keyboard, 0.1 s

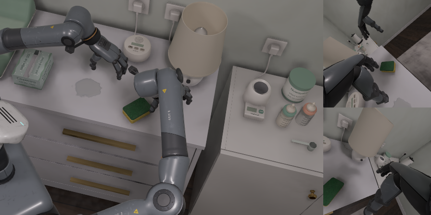R 154 1204 803, 0 100 0, 84 0 55, 96, tips 17 -13 122, 29 106 124, 6 107 125, -18 107 121. L -53 1235 939, -1 100 0, -97 -1 25, 79, tips 17 1 123, 28 -94 125, 6 -95 125, -17 -95 121. Camera 1410, 9 84 54, 99 -11 0

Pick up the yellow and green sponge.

L> d16 f4 s8 e4
